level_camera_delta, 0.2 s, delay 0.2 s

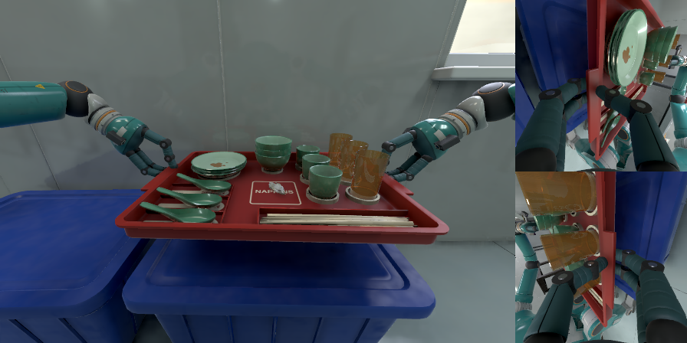R 276 168 410, -79 61 2, 61 79 -2, 0, tips 0 1 142, 12 18 147, -12 18 147. L -205 170 438, 78 63 -2, 63 -78 -3, 1, tips 0 1 142, 12 -17 147, -12 -17 146. Base. Head 0 23. Camera 578, 0 39 92, 100 0 0

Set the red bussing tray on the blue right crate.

R502576499500500498499t500513493i500470483m500469482 L498576501501500502499t500486493i500533480m500530483 B500500500
